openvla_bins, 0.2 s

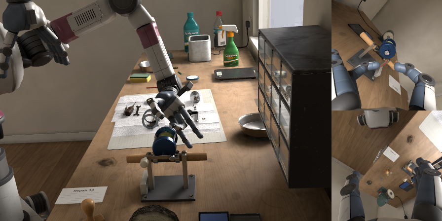R -321 -112 953, 8 93 36, 76 -29 58, 126, tips 0 -75 145, 23 74 147, 0 74 147, -23 74 147. L 6 33 1106, -3 48 -88, -76 -58 -29, 29, tips 0 25 129, 23 -103 129, 0 -22 131, -23 -103 129. Camera 578, -8 -93 -36

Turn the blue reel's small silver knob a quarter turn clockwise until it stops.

128 128 128 128 128 128 255 128 128 128 128 128 128 128 128 128 128 128 128 129 135 123 114 129 129 59 128 128 128 128 128 128 128 128 128 128 128 128
